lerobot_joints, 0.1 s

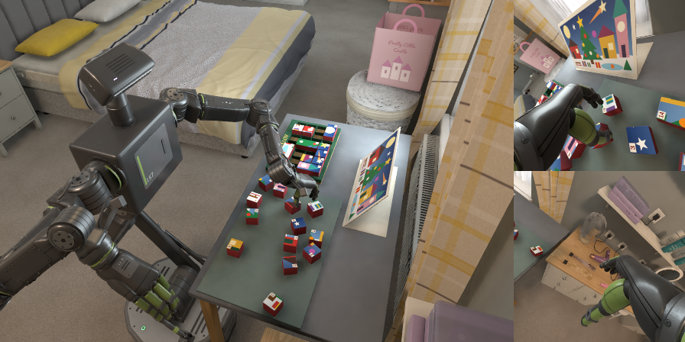R joints 99 94 -59 120 -87 91 -154, 352 -410 1176, 0 -1 -100, 100 0 0, 96, tips 15 -12 123, 21 106 124, 4 106 125, -13 107 122, -28 104 102. L joints 66 39 -84 98 37 -100 113, 516 243 859, 0 1 -100, -57 -82 0, 55, tips 15 -11 124, 24 -81 126, 6 -82 126, -10 -40 66, -22 -39 59. Torso joints 435. Base. Camera 739 -706 1909, -29 67 -68, 93 36 -4
{"right_j1.pos": 98.9, "right_j2.pos": 93.9, "right_j3.pos": -59.2, "right_j4.pos": 120.1, "right_j5.pos": -87.4, "right_j6.pos": 91.3, "right_j7.pos": -153.5, "right_grip.pos": 100, "right_thumb_x.pos": 15.0, "right_thumb_y.pos": -12.0, "right_thumb_z.pos": 123.1, "right_index_x.pos": 21.1, "right_index_y.pos": 105.6, "right_index_z.pos": 124.2, "right_middle_x.pos": 4.0, "right_middle_y.pos": 106.3, "right_middle_z.pos": 125.3, "right_ring_x.pos": -12.5, "right_ring_y.pos": 106.7, "right_ring_z.pos": 121.6, "right_little_x.pos": -28.1, "right_little_y.pos": 104.4, "right_little_z.pos": 102.2, "left_j1.pos": 66.5, "left_j2.pos": 39.4, "left_j3.pos": -83.8, "left_j4.pos": 98.3, "left_j5.pos": 36.8, "left_j6.pos": -99.5, "left_j7.pos": 113.1, "left_grip.pos": 58, "left_thumb_x.pos": 15.0, "left_thumb_y.pos": -11.5, "left_thumb_z.pos": 124.4, "left_index_x.pos": 23.8, "left_index_y.pos": -81.5, "left_index_z.pos": 125.9, "left_middle_x.pos": 6.1, "left_middle_y.pos": -82.4, "left_middle_z.pos": 125.6, "left_ring_x.pos": -9.7, "left_ring_y.pos": -40.3, "left_ring_z.pos": 65.9, "left_little_x.pos": -21.6, "left_little_y.pos": -39.2, "left_little_z.pos": 59.5, "t1.pos": 434.8, "forward.pos": 0.0, "left.pos": 0.0, "turn_left.pos": 0.0}

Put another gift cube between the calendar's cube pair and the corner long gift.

{"right_j1.pos": 98.9, "right_j2.pos": 94.0, "right_j3.pos": -59.2, "right_j4.pos": 120.1, "right_j5.pos": -87.4, "right_j6.pos": 91.3, "right_j7.pos": -153.5, "right_grip.pos": 100, "right_thumb_x.pos": 14.9, "right_thumb_y.pos": -12.0, "right_thumb_z.pos": 123.1, "right_index_x.pos": 21.1, "right_index_y.pos": 105.6, "right_index_z.pos": 124.3, "right_middle_x.pos": 3.9, "right_middle_y.pos": 106.3, "right_middle_z.pos": 125.3, "right_ring_x.pos": -12.6, "right_ring_y.pos": 106.7, "right_ring_z.pos": 121.6, "right_little_x.pos": -28.2, "right_little_y.pos": 104.3, "right_little_z.pos": 102.2, "left_j1.pos": 66.6, "left_j2.pos": 31.2, "left_j3.pos": -84.3, "left_j4.pos": 96.2, "left_j5.pos": 34.9, "left_j6.pos": -100.1, "left_j7.pos": 110.7, "left_grip.pos": 57, "left_thumb_x.pos": 15.4, "left_thumb_y.pos": -11.1, "left_thumb_z.pos": 124.4, "left_index_x.pos": 23.8, "left_index_y.pos": -81.3, "left_index_z.pos": 125.9, "left_middle_x.pos": 6.1, "left_middle_y.pos": -82.5, "left_middle_z.pos": 125.7, "left_ring_x.pos": -9.8, "left_ring_y.pos": -40.2, "left_ring_z.pos": 65.7, "left_little_x.pos": -20.9, "left_little_y.pos": -39.5, "left_little_z.pos": 58.6, "t1.pos": 434.8, "forward.pos": 0.0, "left.pos": 0.2, "turn_left.pos": 0.0}
